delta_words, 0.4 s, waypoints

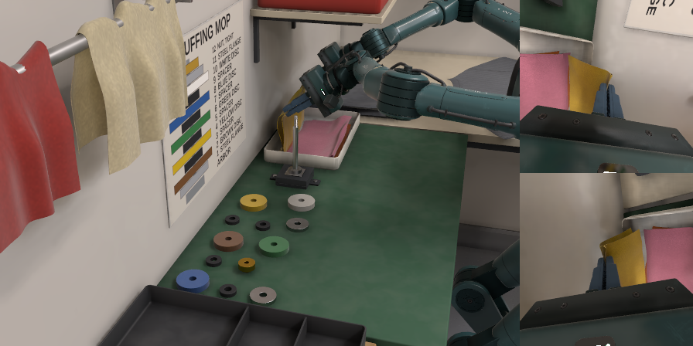R 121 575 1696, -78 57 24, 55 82 -17, 3. L 65 581 1515, -77 58 25, -55 -81 18, 2. Base. Camera 700, -1 44 90, 100 1 0

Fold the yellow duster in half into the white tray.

R right 22 down 22 near 7 tipnear 1 tipright 3 close 3 L right 22 down 21 near 7 tipnear 1 tipright 3 close 2 B500500500
